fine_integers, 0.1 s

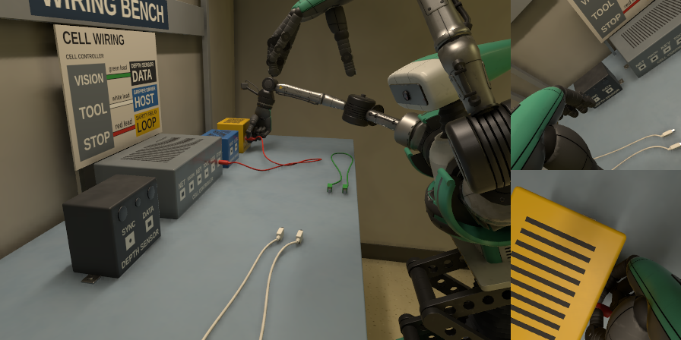R 730 -410 44, 32 67 -67, -1 -71 -71, 1, tips 15 36 106, 18 57 109, 7 46 63, -10 43 55, -22 42 50. L 452 308 340, 0 0 -100, -100 0 0, 96, tips 15 12 123, 21 -106 124, 4 -106 125, -13 -107 122, -28 -104 102. Base. Camera 408 945 370, 20 -93 -30, -98 -21 0
72980,-41029,4386,-23316,1730,-3765,55,1533,3568,10561,1832,5685,10891,664,4561,6264,-1027,4349,5520,-2209,4161,5031,45164,30771,34046,-22217,22208,5,9600,1504,1200,12308,2111,-10567,12423,397,-10620,12530,-1255,-10691,12154,-2810,-10439,10221,0,0,0

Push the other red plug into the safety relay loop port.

72578,-40920,4330,-23322,1670,-3756,20,1973,5226,9567,2238,3923,9706,666,4559,6273,-1051,4338,5526,-2171,4158,5034,45227,30841,33983,-22226,22207,7,9600,1504,1200,12308,2111,-10567,12423,397,-10620,12530,-1255,-10691,12154,-2810,-10439,10221,31,-1,7
